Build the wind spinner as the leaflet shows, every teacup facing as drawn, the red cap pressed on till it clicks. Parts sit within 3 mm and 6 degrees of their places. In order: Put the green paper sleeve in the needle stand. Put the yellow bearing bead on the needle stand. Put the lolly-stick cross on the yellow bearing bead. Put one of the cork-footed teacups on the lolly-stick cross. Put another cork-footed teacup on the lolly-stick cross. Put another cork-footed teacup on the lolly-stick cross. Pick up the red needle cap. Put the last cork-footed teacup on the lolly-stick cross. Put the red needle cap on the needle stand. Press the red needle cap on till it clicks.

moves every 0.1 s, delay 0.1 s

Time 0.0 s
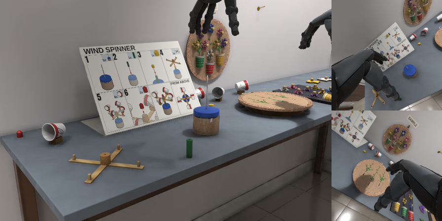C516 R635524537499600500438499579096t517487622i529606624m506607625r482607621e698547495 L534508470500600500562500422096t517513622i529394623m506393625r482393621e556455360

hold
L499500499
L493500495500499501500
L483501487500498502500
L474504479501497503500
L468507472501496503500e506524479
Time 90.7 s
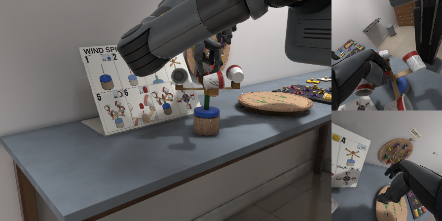C516 R553518543500600501489499599064t516507624i527587625m506587625r487540566e643448533 L532541495500598482401498485012t517468624i525439625m506440625r487459560e488515420

Lt500502500i500497499m500497500
Lt500503500i500497500m500497500
Lt500506500i501493500m500493500r500501502
Lr500501504
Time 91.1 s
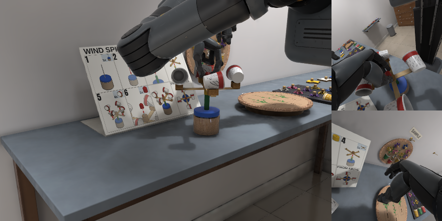C516 R553518543500600501489499599064t516507624i527587625m506587625r487540566e643448533 L532541495500598482401498485017t517471624i525437625m506437624r487459560e489515420

Lr500501505
Lm500498500
Lr500500502
Lr500500501
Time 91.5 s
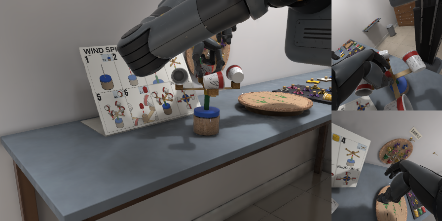C516 R553518543500600501489499599064t516507624i527587625m506587625r487540566e643448533 L532541495500598482401498485028t517476624i526431625m506431624r487460566e488515420

L500494500
L500484500
L500480499504500500500
L501485497510500501500
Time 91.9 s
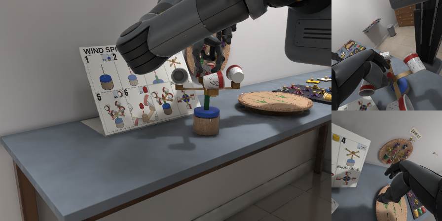C516 R553518543500600501489499599064t516507624i527587625m506587625r487540566e643448533 L532537495500599483401498485028t517476624i526431625m506431624r487460566e488514421

L501492496512500501500
L500496497510500500500
L500498499507500500500
hold
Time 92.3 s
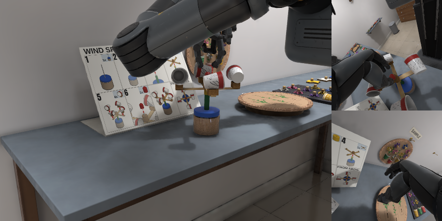C516 R553518543500600501489499599064t516507624i527587625m506587625r487540566e643448533 L532533494500600499401499485028t517476624i526431625m506431624r487460566e487514415

hold
hold
hold
L500506499t500494500i499506500m500505500
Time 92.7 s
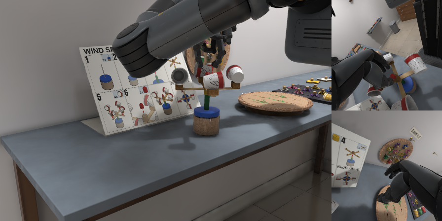C516 R553518543500600501489499599064t516507624i527587625m506587625r487540566e643448533 L532533495499600500401499485028t517476624i526431625m506431624r487460566e487515414

L500511499500501499500
L500508500t500494500i499507500m500505500
L500503500500500500500t500494500i499507500m500505500
Lt500495500i499507500m500505500
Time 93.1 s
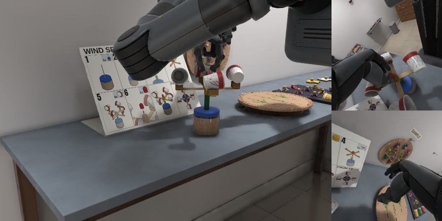C516 R553518543500600501489499599064t516507624i527587625m506587625r487540566e643448533 L532536494500600500401500486016t517470624i525437625m506436625r487460566e487516413

Lt500494499i499507499m500505500
Lt500494499i499507499m500505500
Lt500495500i499506500m500505500
Lt500496500m500505500
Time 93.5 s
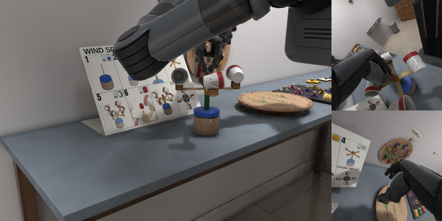C516 R553518543500600501489499599064t516507624i527587625m506587625r487540566e643448533 L532537494500600500401500486002t517463623i524446625m506442625r487460566e487516413

Lt500496500m500505500
Lt500497499i500503499m500502499
Lt501489496i499507497m500505497r500500499
Lt502480492i499511495m500508495r500500497
Lt502487496i499507497m500505498
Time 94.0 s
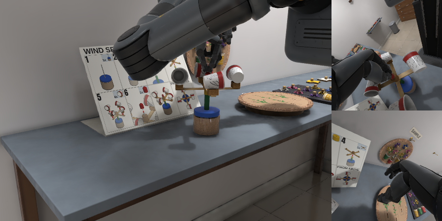C516 R553518543500600501489499599064t516507624i527587625m506587625r487540566e643448533 L532536494500600500401500486000t517459623i524449625m506448624r487460566e487516413

Lt501497499i500503499m500500501r500500497
L500504500t501500499i500502499m500499501r500500497
L500509500i500502499r500500497
L500509500r500499498
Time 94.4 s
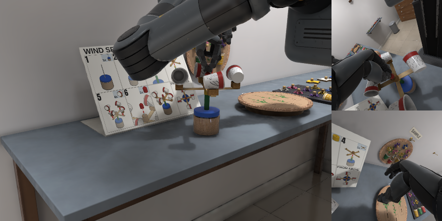C516 R553518543500600501489499599064t516507624i527587625m506587625r487540566e643448533 L532537494500600500401500486000t516458623i524448625m506449624r487460563e488516413

L499511500t501495498i499506498r500499500
L498513501t501494499m500499501r500499501
L498514501r500500502
L497515500
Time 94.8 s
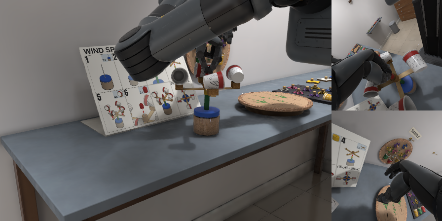C516 R553518543500600501489499599064t516507624i527587625m506587625r487540566e643448533 L532538495500600501401500486000t516459622i524448625m506450622r487459561e488516413

L497516500
hold
L497517501
hold
hold
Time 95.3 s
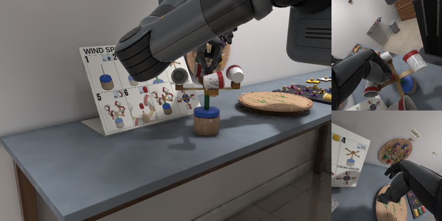C516 R553518543500600501489499599064t516507624i527587625m506587625r487540566e643448533 L532538495500600502401500486000t516459623i524448625m506450622r487459562e488517413

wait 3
L497503500t501496499i500504499m500498501r500500501
L496487499t501505500i500495501m500491502r500500502
L494470495t500515501i501488501m500488501r500501504
L491458487t500517501i501484500m500483501
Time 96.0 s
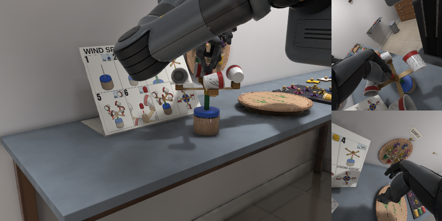C516 R553518543500600501489499599064t516507624i527587625m506587625r487540566e644448533 L532537495500600500401500486000t517459623i524448625m506448623r487459563e487516413

R502498498500500500500 L484459473499500500500i501487500
L474465461i501492499
R499501500 L467475455e489475453
L466485455498500500500e492473448
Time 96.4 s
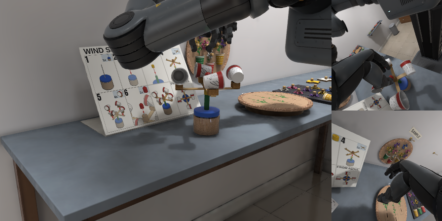C516 R553518543500600500489500599064t516507624i527587625m506587625r487540566e644448533 L524519484500600500401500485028t517476624i525432625m506431625r487460566e483509407

L471495461
L478503469e503486462
L486510480e503485470
L493512491e502491483
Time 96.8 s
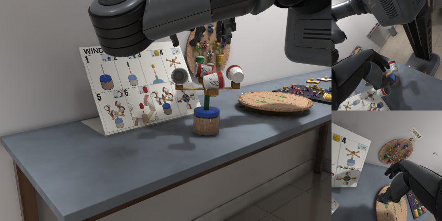C516 R553518543500600500488500599064t516507624i527587625m506587625r487540566e643448533 L511515467500600499401500485029t516476624i526430625m506430625r487460566e482500387

L497508497e501497493
hold
hold
hold
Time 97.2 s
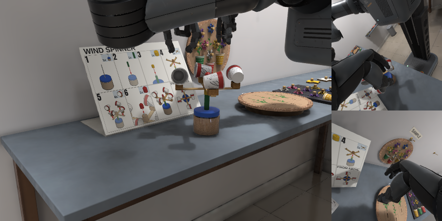C516 R553518543500600500489500599064t516507624i527587625m506587625r487540566e643448533 L509519465500600498401500485029t516476624i526430625m506430625r487460566e483497382

hold
hold
R500500500
hold
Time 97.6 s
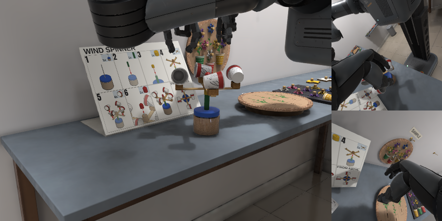C516 R553518543500600500489500599064t516507624i527587625m506587625r487540566e643448533 L510519465500600498401500485029t516476624i526430625m506430625r487460566e483497382

hold
hold
hold
hold
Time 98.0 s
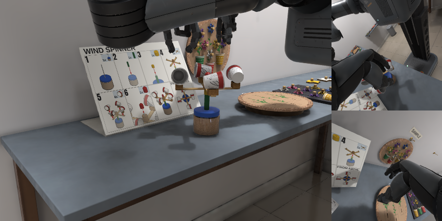C516 R553518543500600500489500599064t516507624i527587625m506587625r487540566e643448533 L509519465500600498401500485029t516476624i526430625m506430625r487460566e483497382

hold
hold
hold
hold
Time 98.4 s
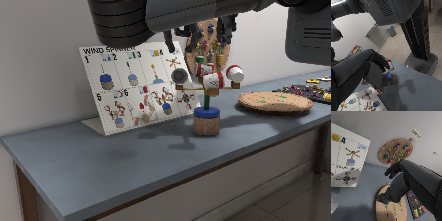C516 R553518543500600500489500599064t516507624i527587625m506587625r487540566e643448533 L509519465500600498401500485029t516476624i526430625m506430625r487460566e483497382

done
